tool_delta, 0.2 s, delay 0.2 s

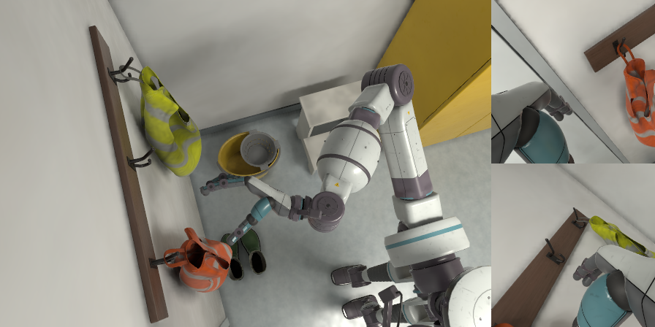R -78 979 157, -88 6 -47, -47 0 88, 114, tips 21 -9 153, 30 125 154, 5 125 155. L 116 843 -123, 0 100 0, 96 0 28, 119, tips 21 14 152, 30 -130 154, 6 -130 154. Camera 2662, -2 96 28, 100 2 0

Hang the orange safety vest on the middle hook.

R498445518504500500501t500500500i500500500m500500500 L500500500
